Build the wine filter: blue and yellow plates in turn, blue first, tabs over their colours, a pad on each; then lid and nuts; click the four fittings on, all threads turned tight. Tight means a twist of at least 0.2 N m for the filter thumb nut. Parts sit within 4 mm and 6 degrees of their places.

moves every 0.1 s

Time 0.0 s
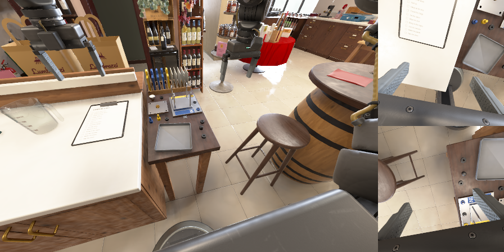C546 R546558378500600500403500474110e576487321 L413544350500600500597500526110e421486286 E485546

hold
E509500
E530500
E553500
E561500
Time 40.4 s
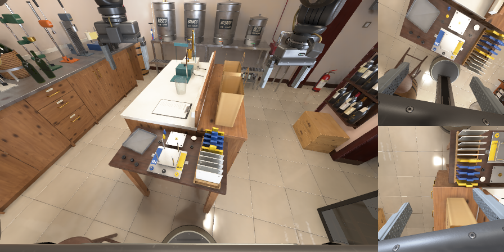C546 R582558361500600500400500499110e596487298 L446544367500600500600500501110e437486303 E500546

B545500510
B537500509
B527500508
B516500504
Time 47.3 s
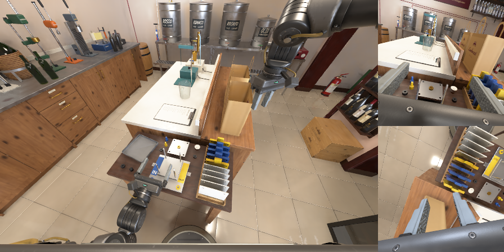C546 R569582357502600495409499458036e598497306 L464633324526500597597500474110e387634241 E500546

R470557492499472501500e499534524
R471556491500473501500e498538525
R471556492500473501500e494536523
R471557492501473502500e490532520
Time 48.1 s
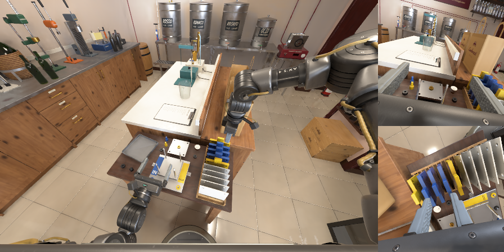C546 R546627350501600498461499408034e591526324 L464633324526500597597500474110e387634241 E500546

R483533494502485502500
R491517497501491501500
R497506498
hold
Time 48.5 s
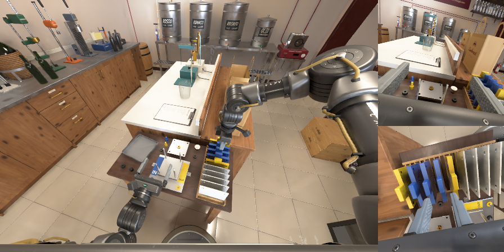C546 R541636349500600500475500403034e587532326 L464633324526500597597500474110e387634241 E500546

R500500500
hold
R500502500
R500506500
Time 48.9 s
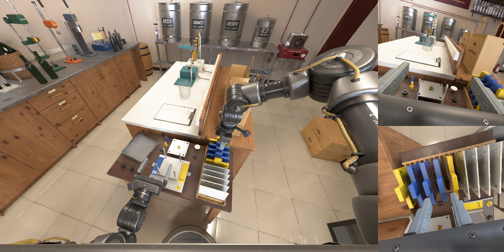C546 R541636349500600500474500403034e587532326 L464633324526500597597500474110e387634241 E500546

R500513500
R500521501
R500528502
R500532502
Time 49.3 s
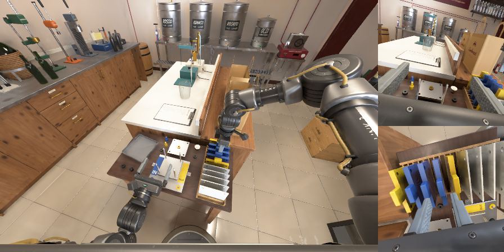C546 R541643349500600500474500403034e586538328 L464633324526500597597500474110e387634241 E500546

R500532502
R501529501e502529502
R501525500e500526501
R501521500e500518502
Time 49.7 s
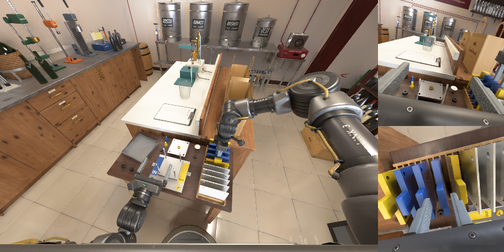C546 R542655350500600499474499403034e586548329 L464633324526500597597500474110e387634241 E500546

R500515500
R500512500
R499506500
hold
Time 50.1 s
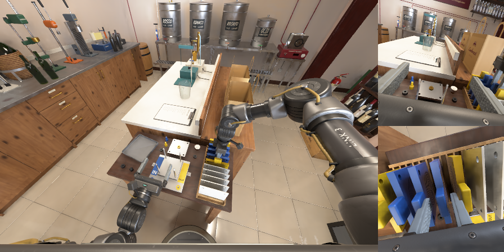C546 R541660350500600500474500403034e585552329 L464633324526500597597500474110e387634241 E500546

hold
R501500499500500500466
hold
R500500500
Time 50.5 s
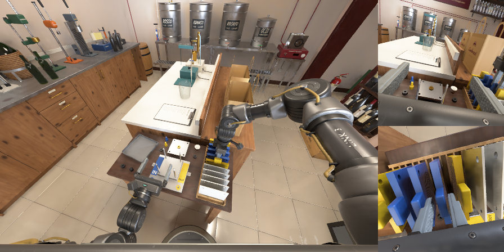C546 R542660350500600500474500403019e585552329 L464633324526500597597500474110e387634241 E500546

hold
hold
hold
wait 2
R500491500 L500501500499500500460
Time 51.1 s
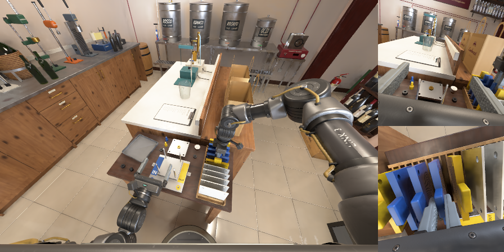C546 R541660350500600499474500403013e584552329 L464633324526500597597500474110e387634241 E500546

R499481500 L499502500499500500460
R495465501 L499502499500500500460
R487455503501501500500 L499501499500500500460
R473449507 L500500499500500500460
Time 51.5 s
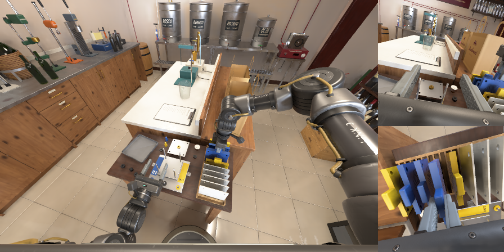C546 R538646350500600500474500404013e585544329 L463634324526500597597500474065e387634241 E500546

R460448511e468466502 L500500500500500500465
R452449513e460465501
R450450513500498500500
R450457509500493500500
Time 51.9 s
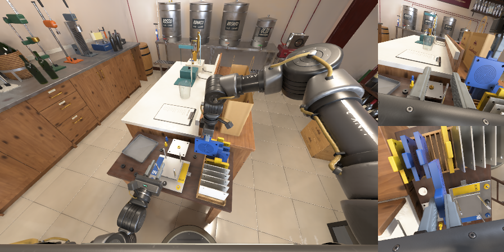C546 R520627355500600500475500403013e571532329 L464634324526500597597500474036e387634241 E500546

R452466504500486500500
R453480497500476500500
R453491493500467500500
R454498490500461500500e457492492
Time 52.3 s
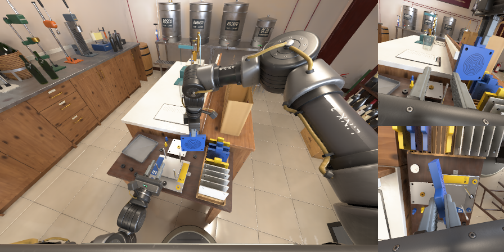C546 R501620354500600500510500401013e553526327 L463634324526500597597500474036e387634241 E500546

R455499489501459501500e459492491
R457499488501459501500e460492489
R460499488500460500500
R462499488500459500500
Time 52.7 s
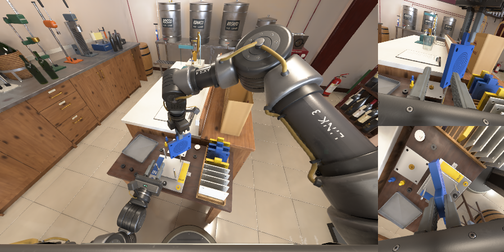C546 R485620349500600500561500421013e537523323 L463634324526500597597500474036e387634241 E500546

R464499489500459500500e468502489
R466499490501460500500e471507491
R469500490500464500500e474508491
R476500493500472501500e480507493 L501500502
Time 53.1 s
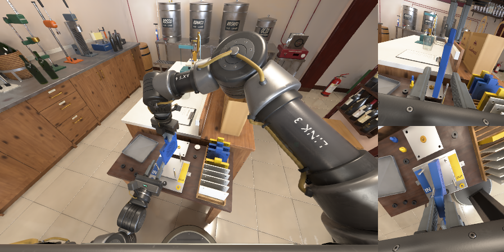C546 R472620345500600500593500462013e525525319 L463634324526500597597500474036e387634241 E500546

R485500495500481500500e487508496 L502500504
R493499497500490500500 L503499509
L505499514
L505500516
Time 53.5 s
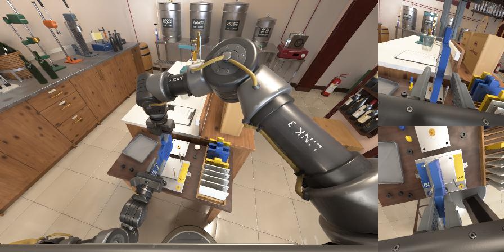C546 R469620344500600500597500474013e521527317 L465634328526500597597500474036e388634243 E500546

L505500516
L503500512
L502499508
L501500503
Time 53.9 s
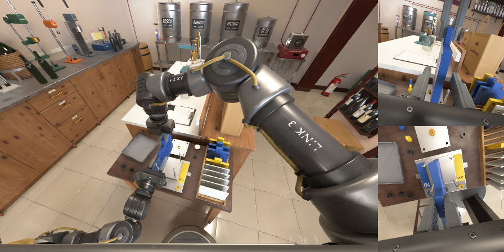C546 R469620344500600500597500474013e522527317 L466634332526500597597500474036e390634247 E500546

hold
hold
L500500500500500500464
hold
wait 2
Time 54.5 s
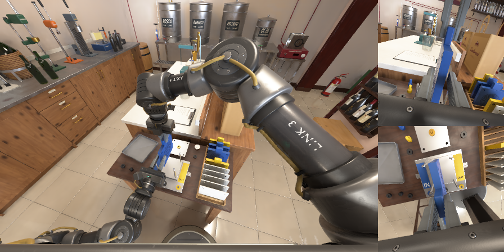C546 R469620344500600500597500474013e522527317 L466634332526500597597500474016e390634247 E500546

hold
hold
R500500500500500500521
hold
hold
